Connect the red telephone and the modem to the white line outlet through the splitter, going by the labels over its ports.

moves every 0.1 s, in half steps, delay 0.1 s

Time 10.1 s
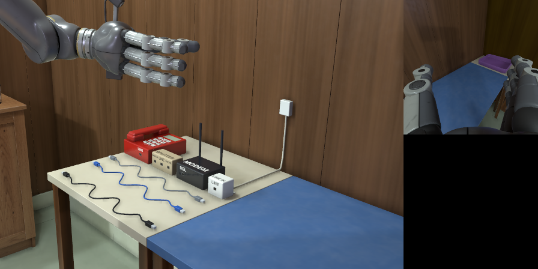C518 R491536483599507488488505401152t500408676i530590678m500590678r470590678e349468469

hold
Ri500503499r500503499
Ri500513494r500513494
Ri500520490r500520490
Ri500527483r500527483
Ri500521485r500521485
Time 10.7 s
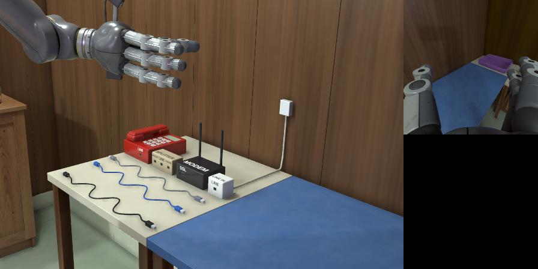C518 R490536483599507488488505401152t500408676i530606671m500590678r470606671e349468469

Ri500513489r500513489
Ri500507494r500507494
hold
Rt500501500m500499500
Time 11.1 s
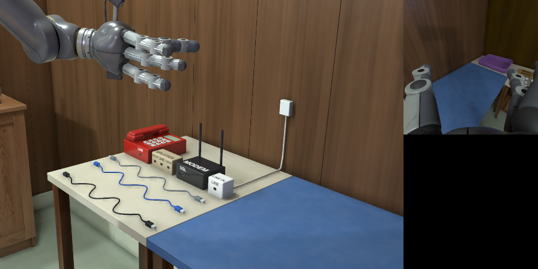C518 R491536483599507488488505401152t500407676i530624657m500590678r470624657e349468469

R499502503t500509500m500491500
R499504505t500512500m500488500
Rt500511499m500489499
Rt500509499m500490499
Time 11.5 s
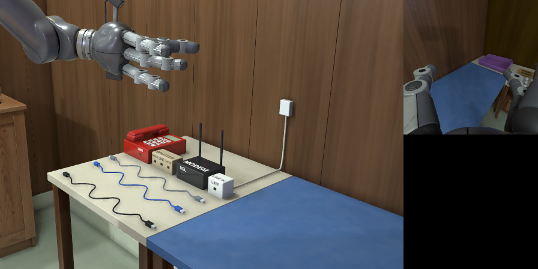C518 R490536483599507488488505401139t500417677i530625657m500579679r470625657e349468470

Rt500507500m500489500
Rt500507500m500488500
Rt500507500m500488500
R500500500t500507500m500488500
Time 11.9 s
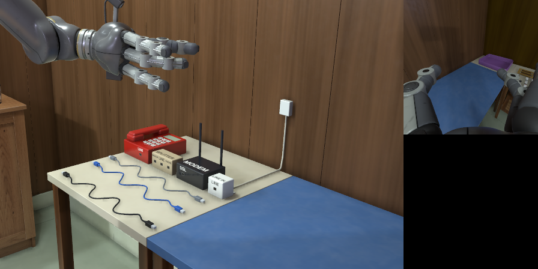C518 R490537483599507488488505401116t500426676i530625657m500566678r470625657e349468470

Rt500508500m500488500
Rt500508499m500488500 B507500500
Rt500509500m500488497 B517500500
Rt500509500m500488491 B523500500
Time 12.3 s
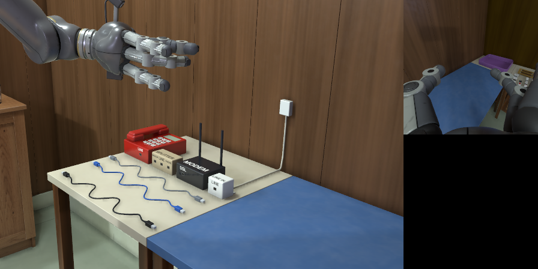C518 R491536484599507488488505401093t500435676i530625657m500551678r470625657e350468470

Rt500510500m500487485 B517500500
Rt500510500m500488486
Rt500510500m500489491
Rt500510495m500490496
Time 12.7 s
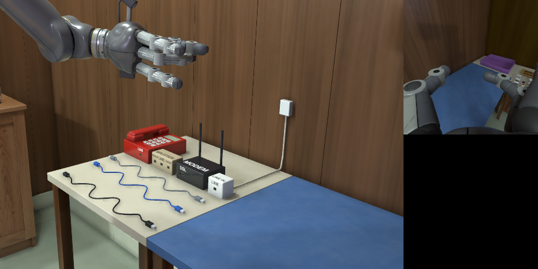C518 R495537489599507488488505401065t500445676i530625657m500533662r470625657e354468476

Rt500512489m500494499
Rt500512485m500495500
Rt500513486m500496500
Rt500510491
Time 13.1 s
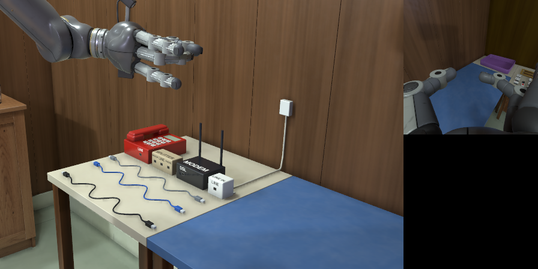C518 R495537489599507488488505401041t500461664i530625657m500525660r470625657e354468476

Rt500507496
Rt500505500
Rt500505501
Rt500503501m500499500
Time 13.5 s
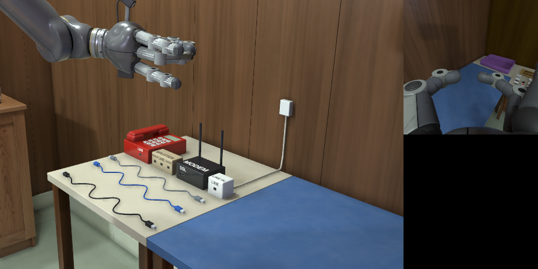C518 R495536489599507488488505401030t500470657i530625657m500523660r470625657e354468476

Rt500505499i500497503m500494498r500497503
R502500503498498501500t500501500i500500501m500499500r500500501
R505502509496496500500t500504499i500496503m500495498r500496503
R508504514493496500500t500501500i500501499m500503501r500501499
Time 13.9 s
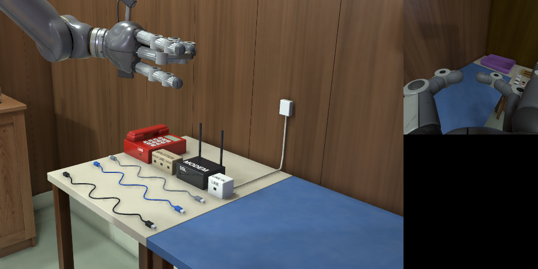C518 R496537490599507489489504401023t500474658i530624657m500520659r470624657e354468476

R512506521491494501500
R516508526488490500500
R519512531484488500500i500504496r500504496
R521514539482486501500
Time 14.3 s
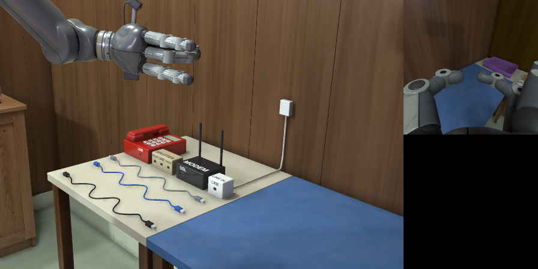C518 R499538495600507495495495400024t500475658i530622659m500522660r470622659e358468477

R524516547479484501500
R522520552477480500500i500505496r500505496
R521524558474478499500
R522528564471476499500i500503497r500503497
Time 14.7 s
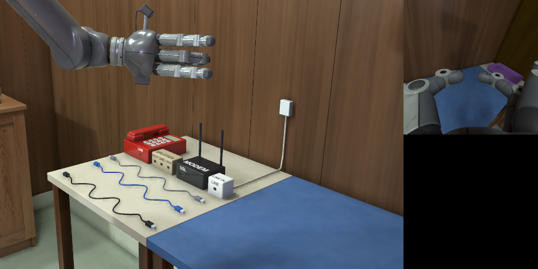C518 R504542506600507507508478403024t500475658i530624658m500523660r470624658e366468480

R522532571468474498500e546506530
R518538576466472497500e544510539
R515544591460466496500e547512551
R511550592460466496500e546514552
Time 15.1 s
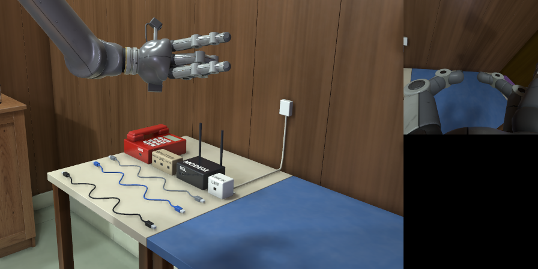C518 R508550522597509524526455415024t500475658i530625656m500523660r470625656e376470486

R505554588459466494500e541516552
R496558589456464494500e537520557
R490562592455462492500e531524563
R483568592455458492500e527526568
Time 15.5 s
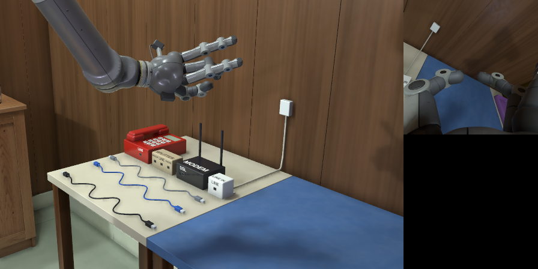C518 R508562543588516545542429443024t500475658i530625656m500523660r470625656e385474499

R476574587453458491500e524530570
R469574584452456490500e516532572
R463578581452454490500e508536575
R457580573451454488500e502538576
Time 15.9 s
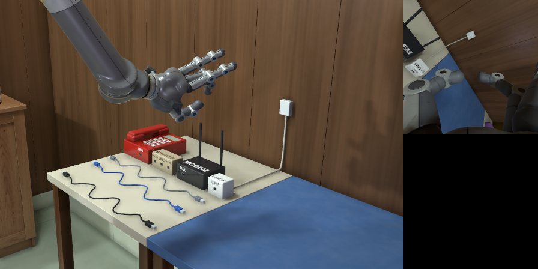C518 R502579563571531563548413489024t500475658i530625656m500523660r470625656e390480515

R454578563452452487500e496540575
R452576555452452487500e489542574
R450574549451452485500e481544572
R450568542453452484500e473546570
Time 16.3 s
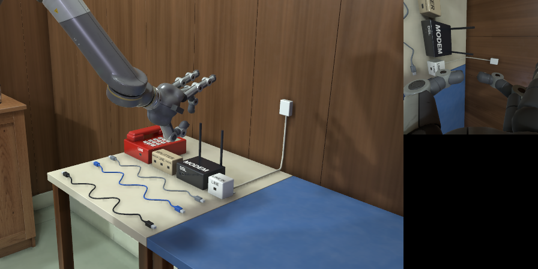C518 R491597577550550571532413538024t500475658i530625656m500523660r470625656e389490532

R452562533454454486500e469548568
R456556527456456485500e463546562
R458550523457456484500e460546557
R459544518460458484500e458548554
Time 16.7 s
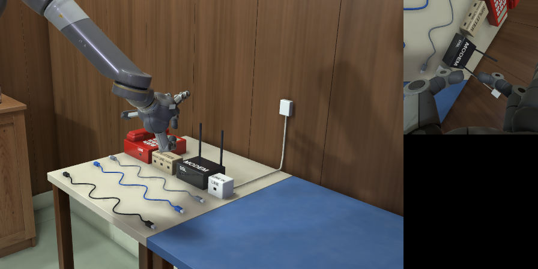C518 R480611584533569564502431573024t500475658i530625656m500523660r470625656e382500547

R464536515463458485500e453546550
R467530511463460485500e453546542
R470522509466464486500e452542536
R475516508468466486500e454540532
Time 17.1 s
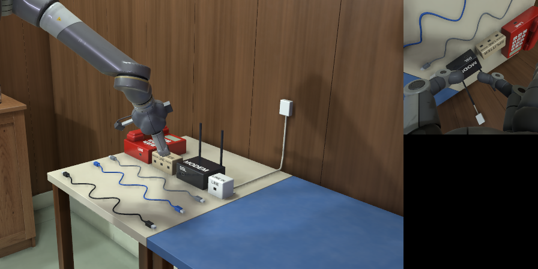C518 R472619586524583551469457585024t500475658i530625656m500523660r470625656e372511558

R478514506468468486500e457540529
R480510505471472487500e456538524
R481504504477476488500e460534519
R485502502478478490500e464530515
